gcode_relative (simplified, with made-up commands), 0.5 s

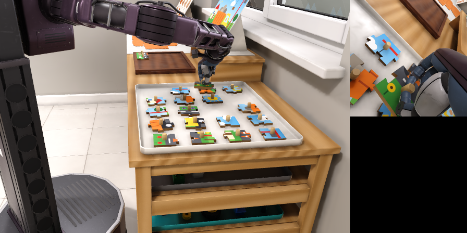R 429 -371 804, -1 -1 -100, 51 86 -1, 2, tips 15 27 90, 16 48 92, 6 37 55, -8 34 49, -18 34 45. Base. Camera -346 -1037 1161, 63 65 -43, 73 -69 2

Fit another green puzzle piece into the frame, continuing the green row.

G91 G1 X30.1 Y115.7 Z-0.4 A0.1 B-0.2 C-16.0 S0.0
M100 (ring) -0.5 0.9 -1.0
M100 (little) -0.2 1.0 -0.7
